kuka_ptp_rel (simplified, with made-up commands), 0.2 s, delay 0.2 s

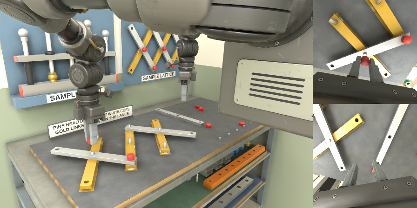R joints 102 32 -117 100 -67 6 -55, 530 -262 162, 0 0 -100, 52 -85 0, 38. L joints 96 19 -122 89 -60 6 -113, 555 184 104, 0 0 -100, -100 6 0, 22. Torso joints 874. Camera -56 524 433, 66 -69 -30, -72 -70 1

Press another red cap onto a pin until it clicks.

R: PTP_REL {A1 -0.03, A2 -0.03, A3 -0.02, A4 -0.13, A5 0.02, A6 0.05, A7 -0.10}
L: PTP_REL {A1 -2.28, A2 -0.59, A3 -0.65, A4 -1.98, A5 1.31, A6 -1.07, A7 -1.04}
L: GRIP(0.0)
